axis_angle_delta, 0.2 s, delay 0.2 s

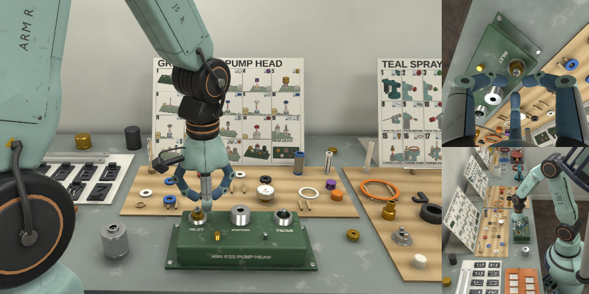R 261 -198 78, 0 -1 -100, 99 13 0, 27, tips 0 -22 133, 18 10 132, -18 11 132. Base. Camera -334 -246 501, 89 3 -45, 3 -100 0

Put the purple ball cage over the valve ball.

position: 4.9 -8.4 0.6; rotation: 0.02 0.00 -1.00 11.4; gripper: 4.1; thumb: 0.0 -0.6 0.0; index: 0.6 0.4 0.0; middle: -0.6 0.4 0.0
base: 0.0 0.0 0.0
